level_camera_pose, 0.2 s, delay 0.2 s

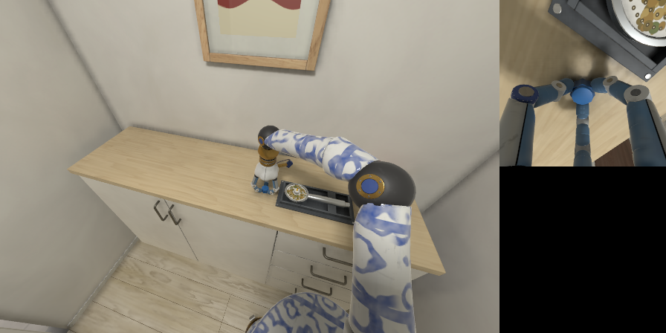R 63 581 472, 0 100 -1, -24 -1 -97, 26, tips 0 -21 146, 18 10 146, -18 10 146. Base. Camera 596, 0 69 72, 100 0 0
R516645368500600499476499403026t500500500i500500500m500500500 B500500500

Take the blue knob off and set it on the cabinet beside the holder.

R516645368500600499477500403025
